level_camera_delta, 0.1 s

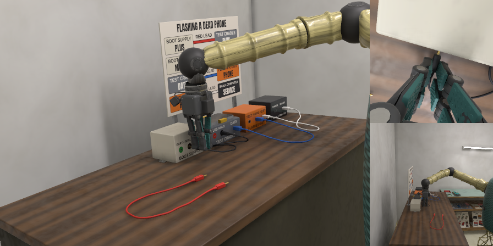R 19 348 1171, 2 100 -1, 67 -1 74, 10. Base. Camera 400, -2 24 97, 100 8 0

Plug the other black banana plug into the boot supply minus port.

R495500505501500501490 B500500500
